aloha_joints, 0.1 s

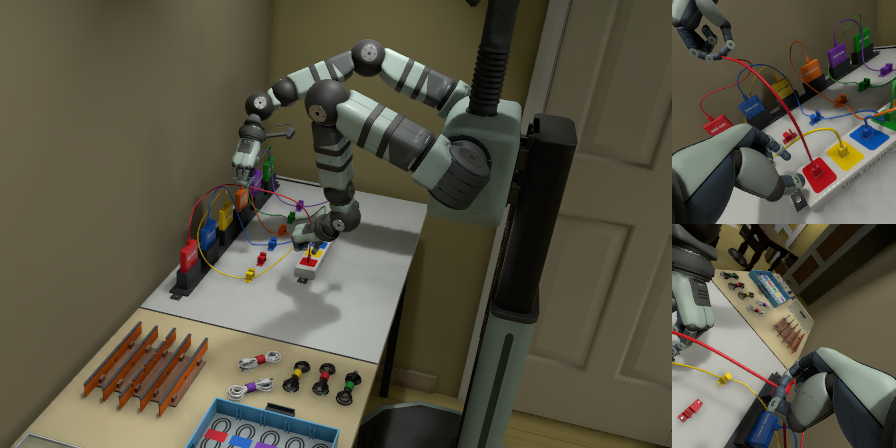R joints 114 1 32 64 -10 -46 -71, 570 31 219, 0 0 -100, 1 100 0, 0, tips 15 33 90, 16 44 91, 6 38 52, -8 36 47. L joints 114 -4 21 127 3 55 13, 408 27 83, 3 -39 -92, -100 2 -4, 12, tips 12 -22 104, 12 -58 105, 5 -37 57, -8 -35 51. Torso joints 770. Base. Camera 44 1485 945, 18 -87 -46, -96 -25 10
[1.995, -0.063, 0.359, 2.217, 0.054, 0.956, 0.234, 0.15, 0.012, -0.022, 0.104, 0.012, -0.058, 0.105, 0.005, -0.037, 0.057, -0.008, -0.035, 0.051, 1.992, 0.026, 0.556, 1.116, -0.170, -0.795, -1.246, 0.00, 0.015, 0.033, 0.090, 0.016, 0.044, 0.091, 0.006, 0.038, 0.052, -0.008, 0.036, 0.047, 0.770, 0.000, 0.000, 0.000]

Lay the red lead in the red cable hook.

[2.099, -0.048, 0.290, 2.266, -0.118, 0.894, -0.002, 0.17, 0.012, -0.021, 0.105, 0.012, -0.058, 0.105, 0.005, -0.037, 0.062, -0.008, -0.034, 0.055, 1.992, 0.025, 0.556, 1.115, -0.170, -0.795, -1.246, 0.00, 0.015, 0.039, 0.087, 0.017, 0.038, 0.088, 0.006, 0.038, 0.052, -0.008, 0.036, 0.047, 0.770, 0.000, 0.000, 0.000]
